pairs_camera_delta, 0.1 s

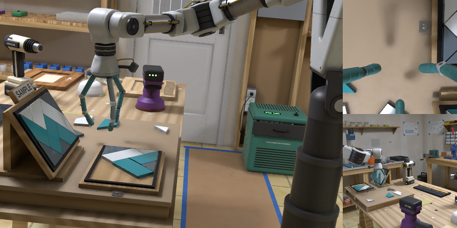R -192 26 1393, -3 95 30, -58 23 -78, 70, tips 0 -41 199, 36 21 199, -36 21 200. Base. Camera 534, 9 -96 -28

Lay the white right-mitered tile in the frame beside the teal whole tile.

position x=-32 y=-19 z=+53 rotation rx=-0.5 ry=+5.4 rz=+3.0 grip=+1 thumb thumb_x=+0 thumb_y=+0 thumb_z=+0 index index_x=+0 index_y=+0 index_z=+0 middle middle_x=+0 middle_y=+0 middle_z=+0 | base forward=+0 left=+0 turn_left=+0.0
